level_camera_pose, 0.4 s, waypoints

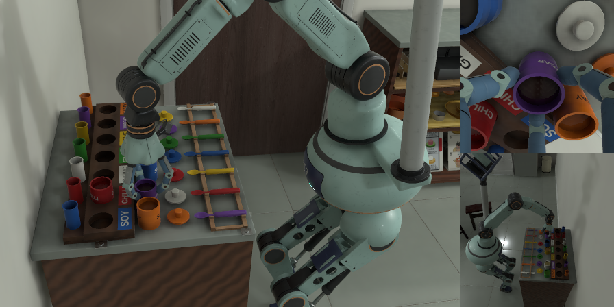R -166 725 894, 0 100 0, 50 0 -87, 42, tips 0 -28 145, 26 15 146, -26 14 146. Base. Camera 776, 2 57 82, 100 -4 0
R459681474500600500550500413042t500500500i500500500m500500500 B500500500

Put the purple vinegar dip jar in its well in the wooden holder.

R455666480500600500550500413028t500527487i465479477m536480477
